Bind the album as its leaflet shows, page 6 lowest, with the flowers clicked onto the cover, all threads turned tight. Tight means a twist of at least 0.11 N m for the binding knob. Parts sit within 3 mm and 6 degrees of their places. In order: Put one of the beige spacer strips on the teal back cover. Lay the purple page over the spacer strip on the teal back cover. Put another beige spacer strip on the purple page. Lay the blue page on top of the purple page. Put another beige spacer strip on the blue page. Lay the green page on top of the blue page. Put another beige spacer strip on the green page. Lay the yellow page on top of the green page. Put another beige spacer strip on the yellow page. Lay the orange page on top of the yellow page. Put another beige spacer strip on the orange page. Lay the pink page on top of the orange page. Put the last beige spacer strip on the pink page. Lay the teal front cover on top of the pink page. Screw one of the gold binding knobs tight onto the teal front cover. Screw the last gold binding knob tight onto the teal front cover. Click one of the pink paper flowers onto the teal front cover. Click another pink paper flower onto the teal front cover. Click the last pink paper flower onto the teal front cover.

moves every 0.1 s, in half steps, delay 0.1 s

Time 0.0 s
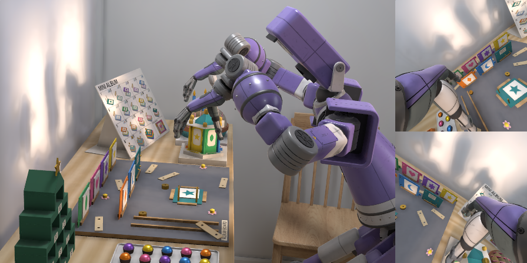C517 R514628766500600500401500513096t515488623i521606624m504606625r487607622e578611819 L510627658500600500599500487096t515512623i521394624m504394625r487393622e565616596

hold
B505500503
B518501510
B533503519
B542504523
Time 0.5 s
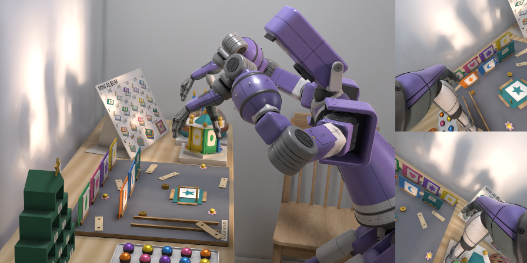C517 R510627764499600500401499511096t515488623i521606624m504606625r487607622e573611819 L508627656499600500599501489096t515512623i521394624m504394625r487393622e563616596

B539504521
B525502514
hold
hold
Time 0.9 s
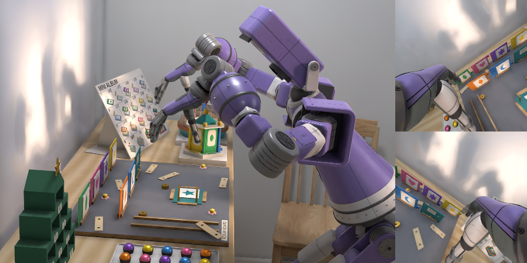C517 R490629757501600500400501506096t515488623i521606624m504606625r487607622e551611815 L494628649501600500600499494096t515512623i521394624m504394625r487393622e554616592

hold
hold
hold
hold
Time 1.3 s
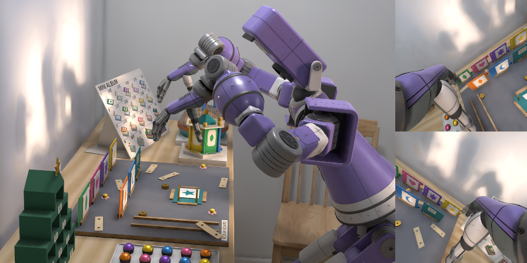C517 R492628757500600500400500506096t515488623i521606624m504606625r487607622e551611815 L496627649500600500600500494096t515512623i521394624m504394625r487393622e555616592

hold
hold
Li499500500m500513500r500505501
Li497500500m500539491r500528499
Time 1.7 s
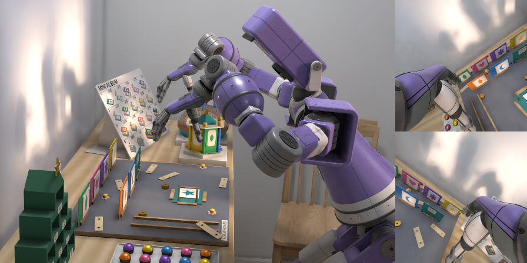C517 R492628757500600500400500506096t515488623i521606624m504606625r487607622e551611815 L496627649500600500600500494096t515512623i521394624m504394625r487393622e555616592

Li495500500m501556468r501560478
Li495500500m502545454r502558452
Lm502522461r504533448
Lr502508471
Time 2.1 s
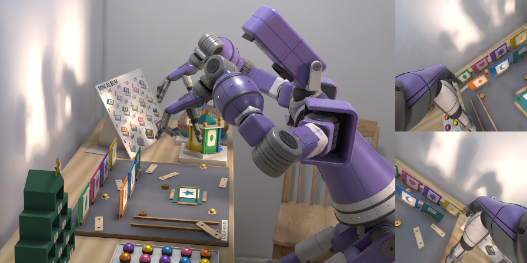C517 R492628757500600500400500506096t515488623i521606624m504606625r487607622e551611815 L496627649500600500600500494072t515512623i516395624m505454587r490458587e555616592

Lr500501491
Lm500500498r500500496
hold
R501500498498500499500
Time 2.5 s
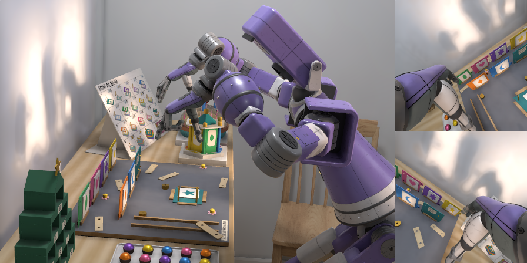C517 R492628757500600500400500506096t515488623i521606624m504606625r487607622e551611815 L496627649500600500600500494072t515512623i515395624m506456575r490460568e555616592

R502504494495502496500
R504508486489504493500
R506514477484504489500e500502500
R510518470477506485500
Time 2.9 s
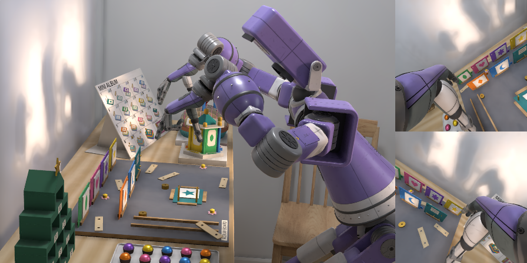C517 R493629755503600494400504508096t515488623i521606624m504606625r487607622e551612815 L496627649500600500600500494072t515512623i515395624m506456575r490460566e555616592

R514518464470510481500e499506502
R518518455463514475500e498502499
R522518448458518470500e496502499
R526518441454522463500e495508496
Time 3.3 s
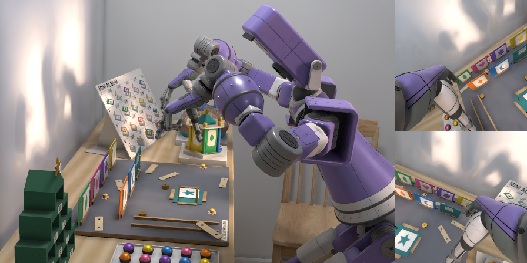C517 R497633745518594470403522513096t515488623i521606624m504606625r487607622e551612815 L496627650500600500600500494072t515512623i515395624m506456575r490460566e555616592

R528510437451526458500e495508496
R529502433448532448500e495506496
R529496433448536440500e496510499
R527486433446542431500e491512494
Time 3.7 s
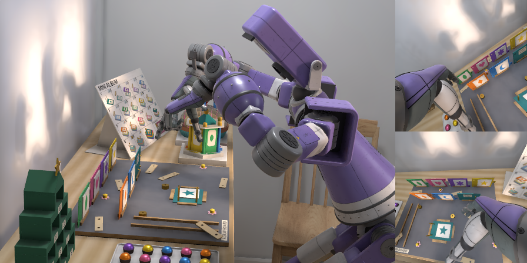C517 R504634730535567434421559517096t515488623i521606624m504606625r487607622e550614814 L496627649500600500600500494072t515512623i515395624m506456575r490460566e555616592

R522476435447546421500e491514494
R512466441449550414500e495512496
R502460449452550404500e495514496
R489454456454550394500e495514496
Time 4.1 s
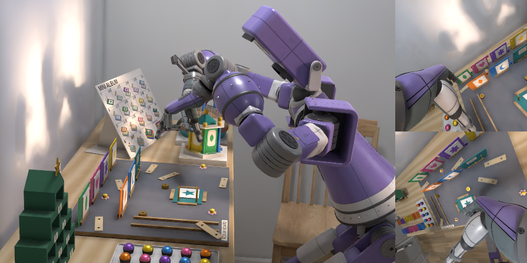C517 R507626715530512405476597505096t515488623i521606624m504606625r487607622e548616813 L496627649500600500600500494072t515512623i515395624m506456575r490460566e555616592

R476454465457550385500e493514494
R464454474457550374500e497512497
R450452486456548380500e500510500
R437448502454548402500e511504511
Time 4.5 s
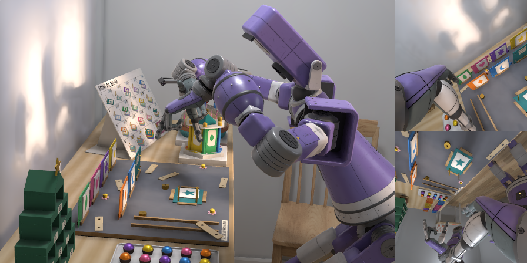C517 R499614707483473405555578468096t515488623i521606624m504606625r487607622e547619812 L496627649500600500600500494072t515512623i515395624m506456575r490460566e555616592

R429450518456554424500e520490518
R427462532462558436500e529484524
R434476536466556441500e527480522
R451494526475550441500e522472516
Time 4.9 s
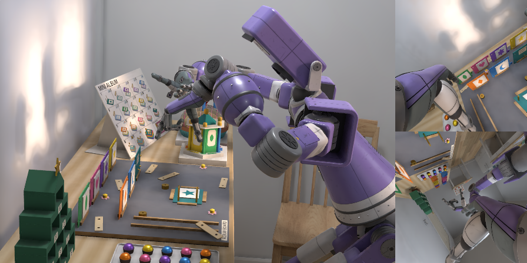C517 R482605713432472432563524426096t515488623i521606624m504606625r487607622e550618815 L496627649500600500600500494072t515512623i515395624m506456575r490460566e555616592

R466510518481548439500e518464509 Le501496498
R473522524485548434500
R469524544481550426500
R468514566473554418500e523460508
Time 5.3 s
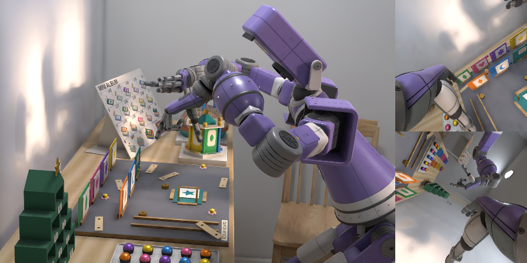C517 R473609719406505465534487407096t515488623i521606624m504606625r487607622e554611817 L496627649500600500600500494072t515512623i515395624m506456575r490460566e555616592

R478512573468556419500e521464506
R496516569468554421500
R511520565467552425500
R526524557469548429500e523472506
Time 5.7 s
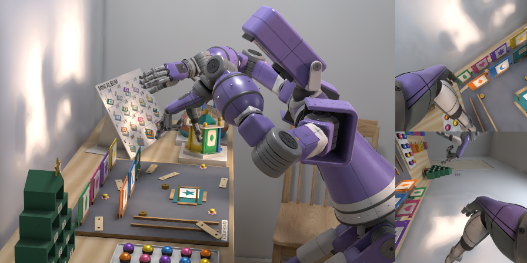C517 R470614736417556495479460411096t515488623i521606624m504606625r487607622e559603819 L496627649500600500600500494072t515512623i515395624m506456575r490460566e555616592

R538524550475546433500e522470504
R549522542478542438500e520476503
R555520536480540443500e518480503
R556516530485536448500e518480503
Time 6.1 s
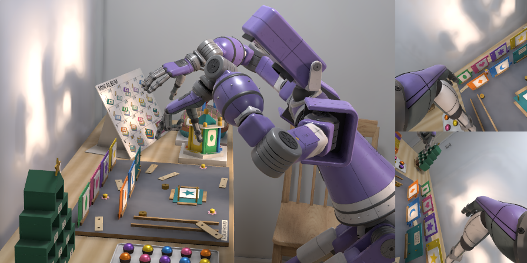C517 R480620746453588503433467433096t515488623i521606624m504606625r487607622e563598820 L496627649500600500600500494072t515512623i515395624m506456575r490460566e555616592

R555514525487532455500e516484502
R552510521490528462500e514486502
R548508515492522467500
R541504511495518472500
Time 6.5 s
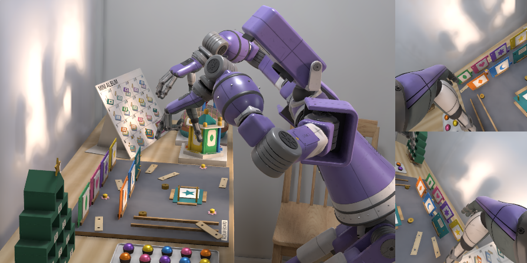C517 R493624752484599502412486454096t515488623i521606624m504606625r487607622e567595821 L496627649500600500600500494072t515512623i515395624m506456575r490460566e555616592

R533502509498514479500
R525502507498510483500
R515502504499506489500
R508500502
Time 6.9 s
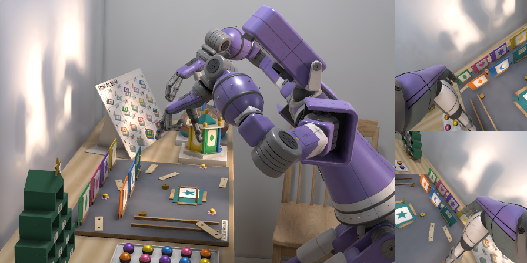C517 R500624753499600500407499463096t515488623i521606624m504606625r487607622e569593821 L496627649500600500600500494072t515512623i515395624m506456575r490460566e555616592

hold
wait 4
Ri501500500r500492501
Ri502500500m501500500r500462496
Ri502500500m502500500r502437471
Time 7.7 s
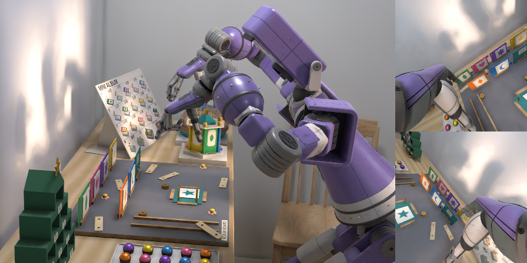C517 R501624754500600500407500463096t515488623i521606624m504606625r487605622e569593821 L496627649500600500600500494072t515512623i515395624m506456575r490460566e555616592

Rm502500500r502447450
Rr503474454
Rr501496473
Rr500500491
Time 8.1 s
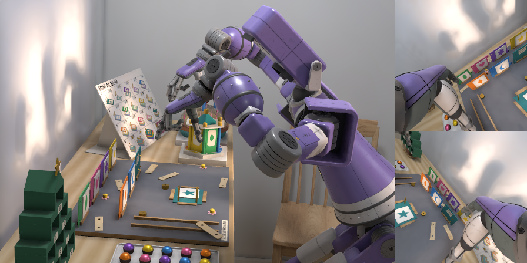C517 R501624754500600500407500463096t515488623i523606624m506606625r490540576e569593821 L496627649500600500600500494072t515512623i515395624m506456575r490460566e555616592

Rr500500496
Rr500500498
hold
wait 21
L499502504i500502501
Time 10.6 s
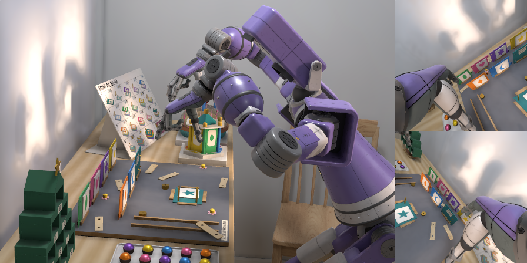C517 R501624754500600500407500463096t515488623i523606624m506606625r490540566e569593821 L496627649500600500600500494072t515512623i515395624m506456575r490460566e555616592

L499514525500504500500t500494502i500512502
L497530551500510500500t500489501i500517499
L494544575500516500500t500489501i500514497
L494554592500518500500t500490500i500510490
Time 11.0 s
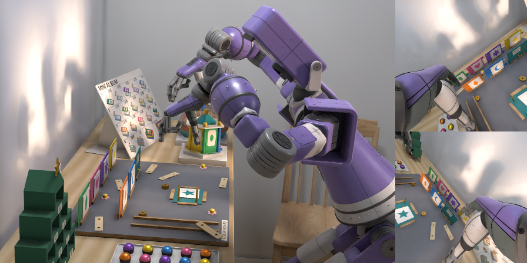C517 R501624754500600500407500463096t515488623i523606624m506606625r490540566e569593821 L495632657500600500599500489056t515504625i515410624m506456575r490460566e552617594

L495562602500520500500t500491495i501510484e444520545
L494564606500520500500t500489489i501510487e442520553
L493564610502520501500t500488483i501510493e443522557
L493564610502522501500t500490486i500503498e446528562
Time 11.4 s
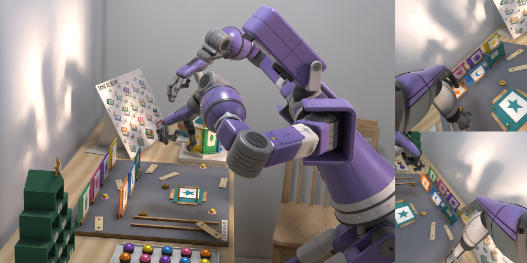C517 R501624754500600500407500463096t515488623i523606624m506606625r490540566e569593821 L494645679500600500597499474035t516490617i516423608m506456575r490460566e540621603

L494562606499522502500t501489492i501504499
L493564608499522502500t500498500i501503499m500500499
L493564608502520501500t501492499i502512497m500500497r500499498
L493564608502520501500t501497499i500502500m500501500r500499500
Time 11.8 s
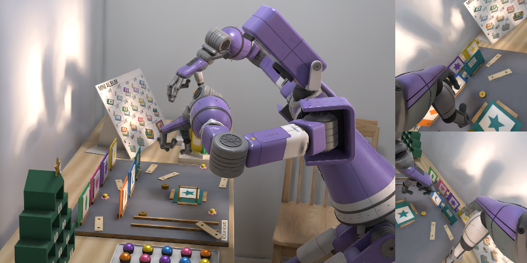C517 R501624754500600500407500463096t515488623i523606624m506606625r490540566e569593821 L492659703500600499591500459023t516480608i517429607m506456574r490460566e528628618

L493564608502520501500m500500501e468530578
L494562604502520501500r500500501
L495556596501520502500t500499500
L493550585501516502500
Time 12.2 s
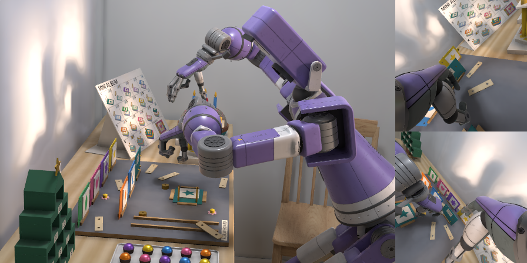C517 R501624754500600500407500463096t515488623i523606624m506606625r490540566e569593821 L491672726500600500584500446018t517477606i517430607m506456574r490459566e521635636

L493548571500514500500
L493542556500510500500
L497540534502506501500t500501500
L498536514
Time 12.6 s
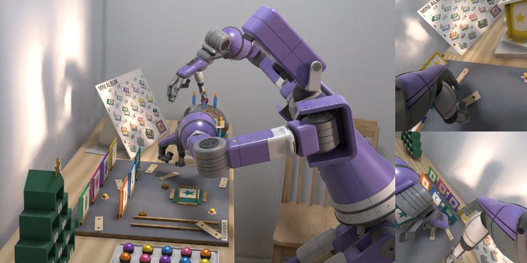C517 R501624754500600500407500463096t515488623i523606624m506606625r490540566e569593821 L490682740500600499579499438017t517475606i517430607m506456574r490459566e519641650

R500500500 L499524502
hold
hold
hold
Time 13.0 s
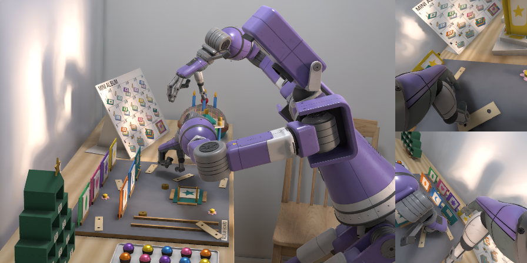C517 R501624754500600500407500463096t515488623i523606624m506606625r490540566e569593821 L490686741500600500578500438018t517476606i517430607m506456574r490459566e520644651

L522492496500502500500e499490489
L545482494
L554480492500502500500
L552488491500502500500
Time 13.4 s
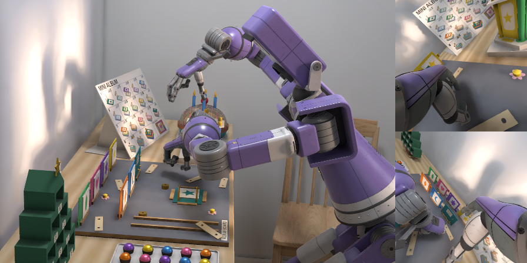C517 R501624754500600500407500463096t515488623i523606624m506606625r490540566e569593821 L496684740500600500578500437018t517476606i517430607m506456574r490459566e520643649

L535508493
L515524498498502499500
L504520499
L502508501
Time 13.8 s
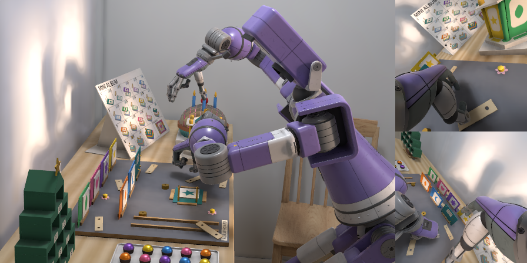C517 R501624754500600500407500463096t515488623i523606624m506606625r490540566e569593821 L503686739500600500577500436018t517476606i517430607m506456574r490459566e521645648

hold
hold
L519490497
L539482494
L545484494
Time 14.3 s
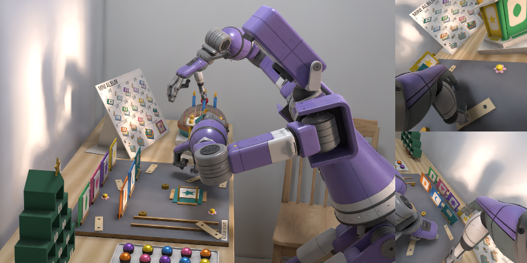C517 R501624754500600500407500463096t515488623i523606624m506606625r490540566e569593821 L504686739500600500577500436018t517476606i517430607m506456574r490459566e521645648

L543492495
L530508498e501502498
L513520499500502500500
L504518499
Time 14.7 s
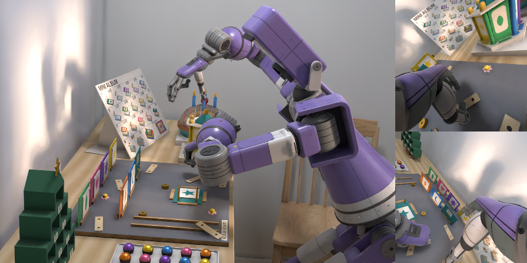C517 R501624754500600500407500463096t515488623i523606624m506606625r490540566e569593821 L513684738500600500577500436018t517476606i517430607m506456574r490459566e521645647

hold
hold
hold
L500510500
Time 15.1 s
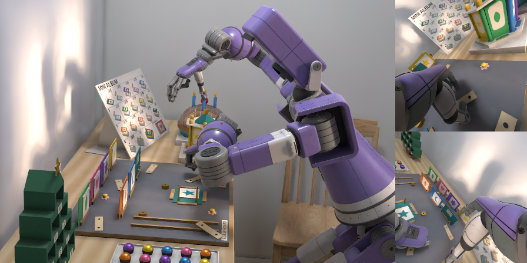C517 R501624754500600500407500463096t515488623i523606624m506606625r490540566e569593821 L513687738499600500576500435018t517476606i517430607m506456574r490459566e522646647

L500520500501498498500
L500524500
L498522499
L498518499
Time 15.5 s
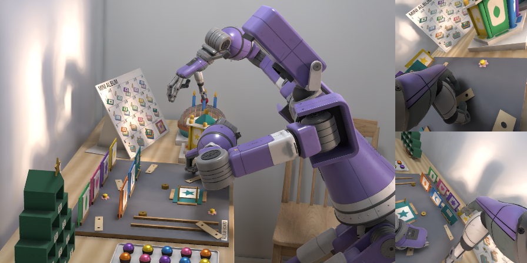C517 R501624754500600500407500463096t515488623i523606624m506606625r490540566e569593821 L514690738500600500577500436018t517476606i517430607m506456574r490459566e522648647

L500514500
L500508500
Li500499501
hold
Lt500500501
Lt500498501i500502502
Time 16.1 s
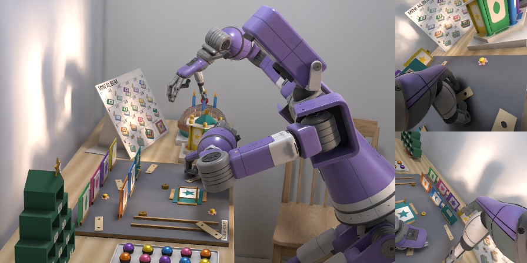C517 R501624754500600500407500463096t515488623i523606624m506606625r490540566e569593821 L513692738500600501577500436018t517476606i517430607m506456574r490459566e523650646

Lt500495500i500504501
Lt500495500
Li500505500
hold
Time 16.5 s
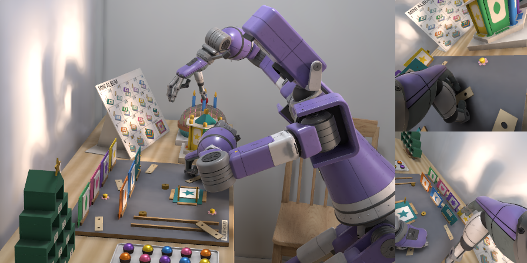C517 R501624754500600500407500463096t515488623i523606624m506606625r490540566e569593821 L513692738500600501577500436013t517473606i517433607m506456574r490459566e523650646

Lt500498501i500504501
Li500504501
Lt500498501i500504501
Li500500501
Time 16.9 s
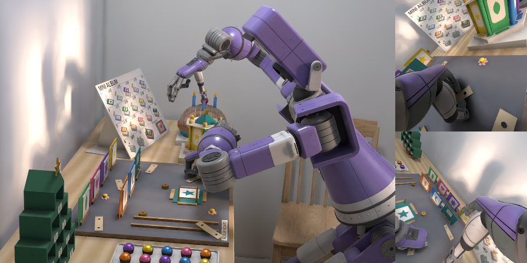C517 R501624754500600500407500463096t515488623i523606624m506606625r490540566e569593821 L513692738500600501577500436009t517471606i518437607m506456574r490459566e523650646

Lt501498499i501502499m500500499r500500499
R499504498 L501504498t501497498i501503498m500500497r500500497
R498526485 L501490498498502499500t501496499i501505499
R497552472e474526497 L500470492498506499500t500497499m500500497r500500497
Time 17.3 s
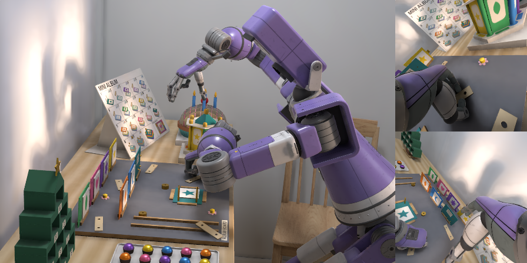C517 R501625753500600500407500463096t515488623i523606624m506606625r490540566e569593821 L513692738500600501577500436008t517470606i518437607m506456573r490459565e523650646

R498572462e460546495 L497458464500518500500t500496498i500506498m500500497r500500497
R498582456e458546493 L493458434501534498500t500494497i500507497m500500497
R498578456 L489460404501548496500
R498564462 L489460387501556496500t500493497i501508497m500500497r500499498
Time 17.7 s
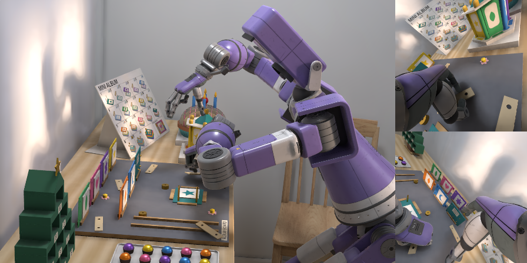C517 R500639746500600500407500463096t515488623i523606624m506606625r490540566e561601820 L513685730501600500567499426008t518470607i518438608m506456569r490459561e523644637

R500552471 L489462379501560496500t500492496i501509496r500499498
R500542477 L487462380503560497500
R499524487 L486464391503556497500t500491496i502510495m500499498r500499498
L489468404501550496500e544476444
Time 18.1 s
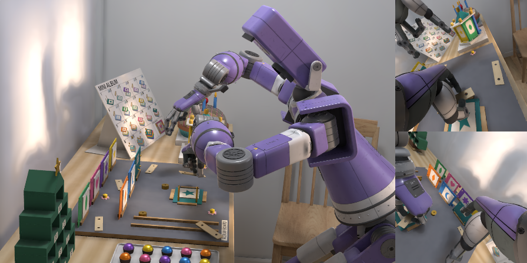C517 R500651739500600500407500463096t515488623i523606624m506606625r490540566e556604817 L510677706503600500531499405008t518470607i518438608m506456566r490458559e535635611

L492476417501544496500t500490495i502511494m500499497r500499498e533482461
L494488432501536498500e523492475
L495510457501522498500e514502487
L498526479499510498500
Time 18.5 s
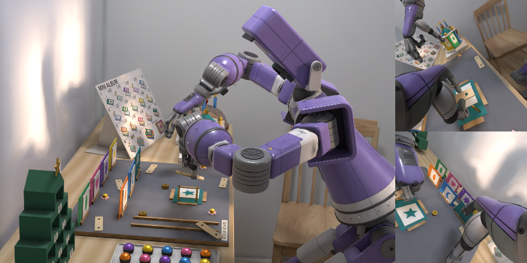C517 R500652739500600500407500463096t515488623i523606624m506606625r490540566e555605817 L509672688504600500499500400009t517470607i518438608m506455563r490457557e542631602

L500522494
hold
hold
hold
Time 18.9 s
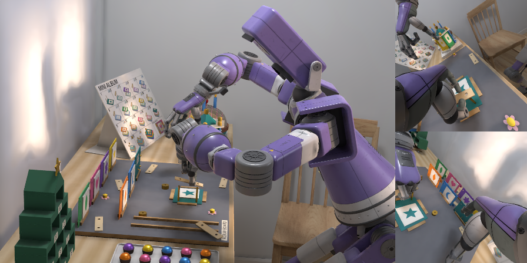C517 R500651739500600500407500463096t515488623i523606624m506606625r490540566e555605817 L508675685505600500494500400009t517470607i518438608m506455563r490457557e543633601

L498500501499504489500
L496502501498506477500
L494504500497506472500
L496504501497504474500
